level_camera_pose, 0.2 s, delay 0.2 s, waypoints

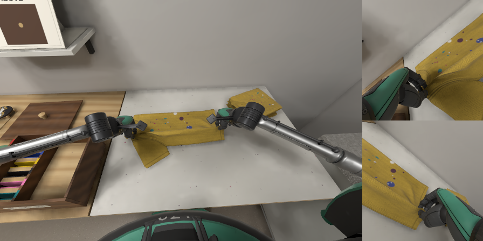R 172 482 352, 0 100 0, -7 0 100, 0, tips 16 46 121, 22 58 125, 4 56 124, -12 52 122, -28 54 109. L -201 483 310, 1 100 -2, 7 -2 -100, 0, tips 18 -43 122, 23 -58 125, 4 -58 125, -12 -53 122, -28 -55 109. Base. Head -5 48. Camera 1373, 0 78 63, 100 0 0
R543621338500600500493500600000t500500500i500500500m500500500r500500500l500500500 L450621328501600498507498400000t500500500i500500500m500500500r500500500l500500500 B500500500 E500500

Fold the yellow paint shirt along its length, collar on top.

R543612342499600499493501600000t503524487i497483493m501493497r500501500 L449613332500600499507499400000t502474486i497519492m501510496r500499500
